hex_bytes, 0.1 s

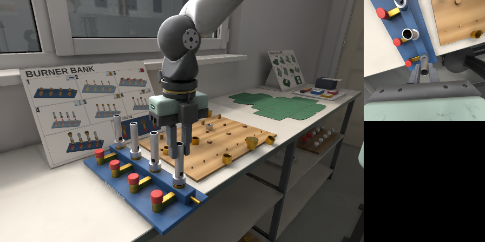R -4 227 413, 0 100 0, 87 0 49, 20. Base. Camera 358, 0 36 93, 100 -1 0

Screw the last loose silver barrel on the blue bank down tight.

80280780A7FC8017E6FF3800800800
